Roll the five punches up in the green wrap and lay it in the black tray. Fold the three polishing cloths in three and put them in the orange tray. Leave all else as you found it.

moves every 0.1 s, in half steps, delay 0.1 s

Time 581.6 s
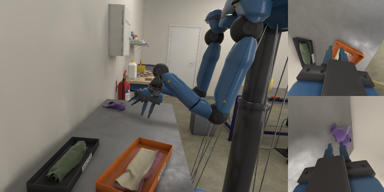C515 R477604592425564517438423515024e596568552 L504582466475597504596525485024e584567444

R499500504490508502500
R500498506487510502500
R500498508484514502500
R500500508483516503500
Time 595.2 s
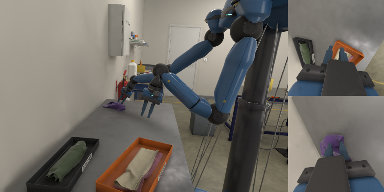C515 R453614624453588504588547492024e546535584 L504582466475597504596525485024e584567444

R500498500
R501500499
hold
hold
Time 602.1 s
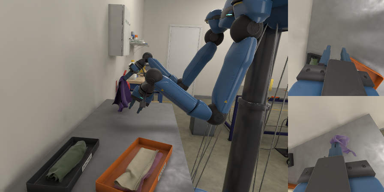C515 R465555590430572506520511597002e567558563 L489577473465579550590544493036e580567441

R503464462525474499500 L489496509510504504500
R505464460525474499500 L489496509509504503500
R505462460527474501500 L490494507509506503500
R505462460527472501500 L489496506511504503500
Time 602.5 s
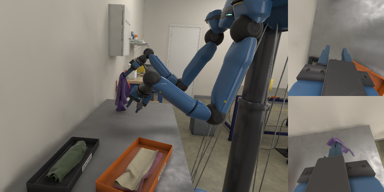C515 R466549583430571506503495600002e566558561 L487576475465575556588546492042e579567441

R505464460527472501500 L489496509511504503500
R503464459527474501500 L489494509509506503500
R502466460528474499500 L489494509509506503500
R503468462525474499500 L490496507509504503500
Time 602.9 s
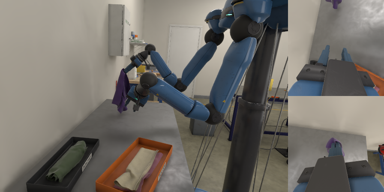C515 R467541574428569506483474595002e563557558 L484575477467570563587548492042e577566440

R503470462525476499500 L490496507509504503500
R504470465525476499500 L490494507509504503500
R502472466524478498500 L492494509509504503500
R504476467523478500500 L492494509509504503503
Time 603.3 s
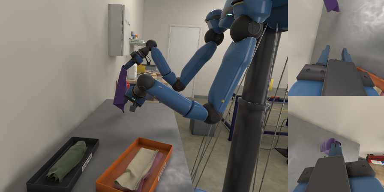C515 R467533565427568506464454581002e559555554 L482574479468565569586551493042e574566440

R504478467523478500500 L492496506506504503500
R502480469524478498500 L492496506506504503500
R499480469524478498500 L492494506509504503500
R501480467525476499500 L493494507509506503500
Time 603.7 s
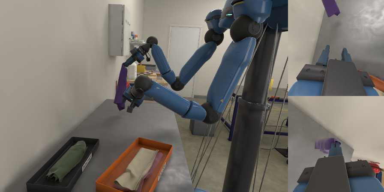C515 R468529559427568506453443567002e557554552 L480573480468561573585552493043e573565440

R502478466525476499500 L492494509509506503500
R504478467525478499500 L490494507509504503500
R502482469524478498500 L492494506507504501500
R502484469524478498500 L493494507506504503500
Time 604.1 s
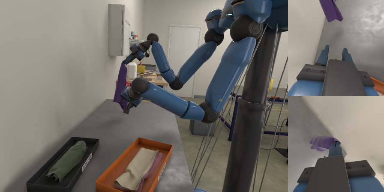C515 R468525552427568507442433546002e554552548 L478572482470555578584554493045e571565439

R501484470523478500500 L493494507506504503500
R501484473520480500500 L493494507507504501500
R501486476520482500500 L494494506507504501500
R501486479517484500500 L494494506506504503500
